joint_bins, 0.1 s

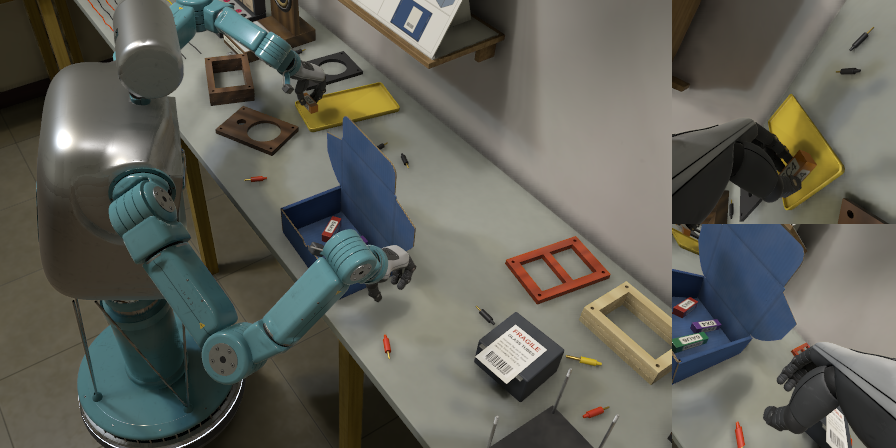R joints 48 51 7 104 72 -98 -14, 533 -397 932, 5 3 -100, 86 50 6, 35, tips 16 22 124, 21 72 125, 4 71 125. L joints 101 66 -90 125 48 -90 73, 522 335 858, -6 20 -98, -96 -30 0, 18, tips 15 -30 125, 22 -63 125, 4 -63 125. Torso joints 174. Base. Camera 260 -1211 1969, 15 69 -71, 98 -22 -1

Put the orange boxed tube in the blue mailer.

128 128 128 128 128 128 128 92 128 128 128 128 128 128 128 128 128 133 124 133 135 135 123 124 8 128 128 128 128 128 128 128 128 128 128 128 128 128
